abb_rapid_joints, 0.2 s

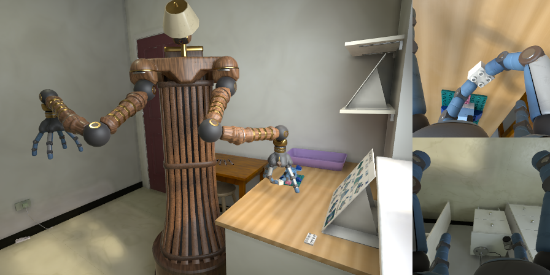R joints 17 64 75 123 -75 -115 -144, 230 -702 286, 0 0 -100, 98 17 0, 195, tips 0 -110 179, 109 0 179, 0 109 179, -109 0 179. L joints -26 67 120 132 -53 -86 -4, 326 483 55, 0 0 -100, 35 -94 0, 25, tips 0 22 162, 126 0 172, 0 -23 162, -124 0 174. Torso joints 370. Base. Camera 1487 -11 566, -98 8 -20, 9 100 -4
T_ROB_R: MoveAbsJ [17.1,64.5,75.4,123.5,-74.7,-115.4,-143.8], vmax, fine, tool0;
T_ROB_R: g_MoveTo 195.4;
T_ROB_R: Set_thumb [0.0,-109.6,178.9];
T_ROB_R: Set_index [109.4,0.0,179.0];
T_ROB_R: Set_middle [0.0,109.4,179.0];
T_ROB_R: Set_ring [-109.4,0.0,179.0];
T_ROB_L: MoveAbsJ [-26.0,67.0,119.9,132.4,-52.9,-85.8,-3.7], vmax, fine, tool0;
T_ROB_L: g_MoveTo 25.3;
T_ROB_L: Set_thumb [0.0,21.9,162.1];
T_ROB_L: Set_index [126.3,0.0,172.3];
T_ROB_L: Set_middle [0.0,-23.0,162.1];
T_ROB_L: Set_ring [-123.6,0.0,174.0];
Set_torso [369.9];
Set_base [0.0,0.0,0.0];

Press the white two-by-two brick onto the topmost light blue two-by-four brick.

T_ROB_R: MoveAbsJ [17.2,64.5,75.3,123.5,-74.9,-115.4,-143.9], vmax, fine, tool0;
T_ROB_L: MoveAbsJ [-20.5,59.9,114.3,134.3,-52.1,-95.5,-25.1], vmax, fine, tool0;
T_ROB_L: g_MoveTo 10.7;
T_ROB_L: Set_thumb [0.0,8.2,152.8];
T_ROB_L: Set_index [121.2,0.0,175.0];
T_ROB_L: Set_middle [0.0,-0.9,146.8];
T_ROB_L: Set_ring [-122.7,0.0,174.4];
Set_torso [368.4];
Set_base [0.1,-0.1,0.0];
